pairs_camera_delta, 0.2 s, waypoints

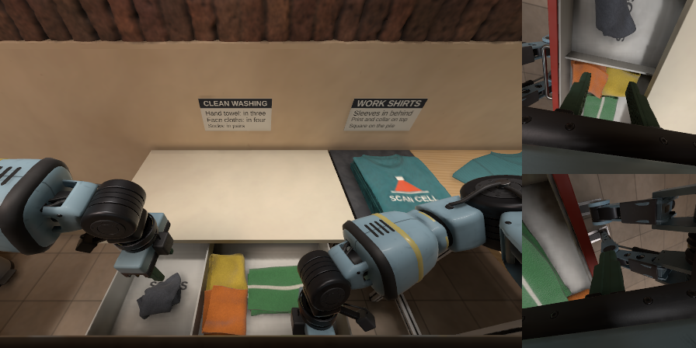R 104 373 421, 0 93 38, 0 38 -93, 0. L -224 203 456, 0 72 70, 2 -70 72, 48. Base. Head 0 44. Camera 1411, 0 -72 -69

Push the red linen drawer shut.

R: position x=-4 y=+5 z=-9 rotation rx=-1.6 ry=+0.0 rz=+0.0 | L: position x=-18 y=-9 z=-6 rotation rx=-0.1 ry=-0.2 rz=+0.1 | base forward=+0 left=+0 turn_left=+0.0
